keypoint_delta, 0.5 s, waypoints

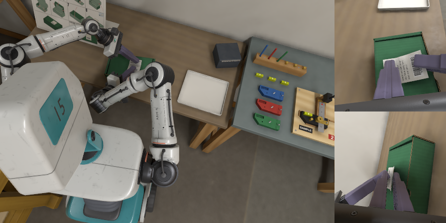R -126 843 542, 44 32 84, -3 94 -34, 12. L -116 851 605, 65 76 -7, -12 1 -99, 0. Base. Camera 929, 4 93 36, 100 -5 0

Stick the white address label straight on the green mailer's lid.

R500499487500500499500500499 L501507500499502500499502500 B500500500
